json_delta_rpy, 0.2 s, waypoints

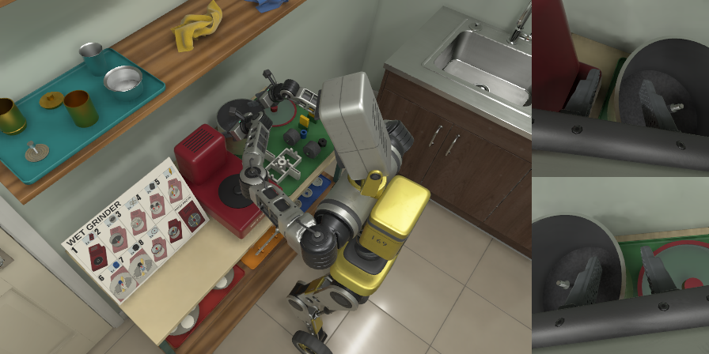R 646 -302 153, 76 5 -65, 6 -100 0, 49. L 634 -108 154, 76 4 -64, 6 -100 0, 50. Base. Camera -103 670 1348, 33 -47 -82, -81 -58 0

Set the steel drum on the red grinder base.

{"right": {"position": {"x": 5.0, "y": -0.1, "z": -22.0}, "rotation": {"roll": 0.0, "pitch": -0.1, "yaw": 0.0}}, "left": {"position": {"x": 5.8, "y": 0.5, "z": -22.0}, "rotation": {"roll": 0.0, "pitch": -0.1, "yaw": -0.1}}}
